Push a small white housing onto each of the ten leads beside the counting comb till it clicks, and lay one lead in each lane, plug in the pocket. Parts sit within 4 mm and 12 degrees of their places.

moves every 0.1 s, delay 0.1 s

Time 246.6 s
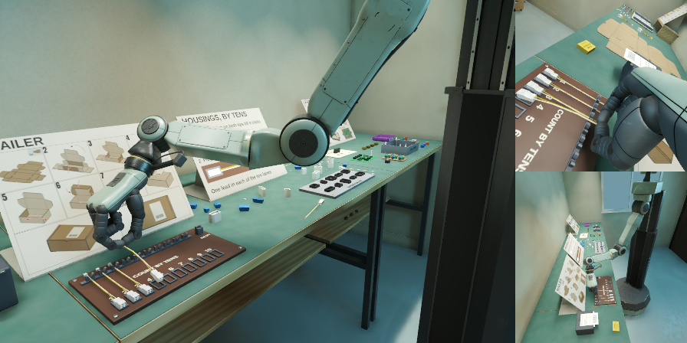C515 R427581410505599486435493425000t522549629i525562631m508554576r487551567e525527425

R501509499501501501500
R501506499501503501500
R501504500
R501503500500501501500
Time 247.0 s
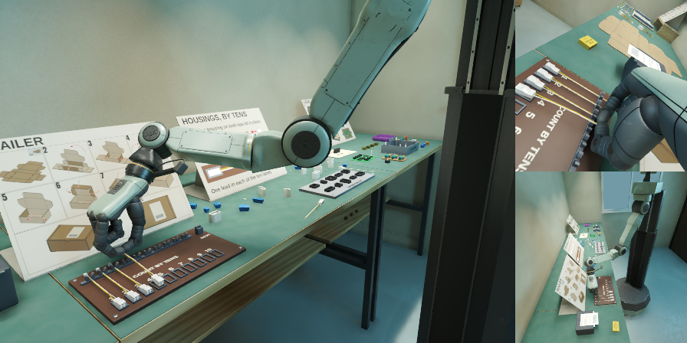C515 R428584409504599488433493426000t522549629i525562631m508554576r487551567e526528424

R501502499
R502502498500499500500
R502501498
R501500499500499500500
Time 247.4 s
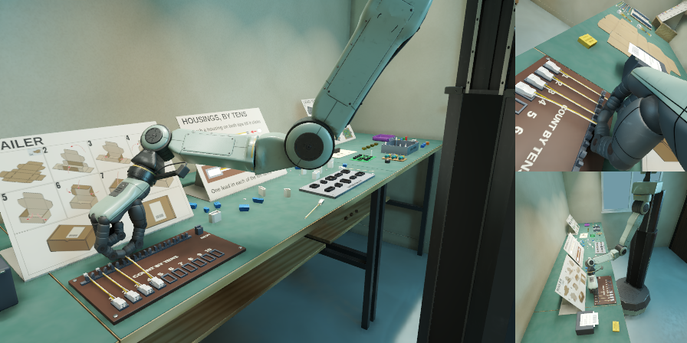C515 R428586409503599488433493426000t522549629i525562631m508554576r487551567e527529424

hold
hold
hold
Rt502509495i502492495
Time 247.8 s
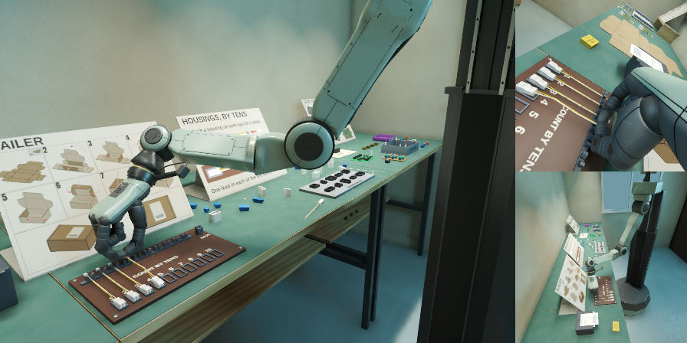C515 R428586409503599488434493425000t522549629i525562631m508554576r487551567e527529424

Rt500503499i500497499
Rt499500500i499500500
Rt500499500i499501500
Rt500498500i500501500
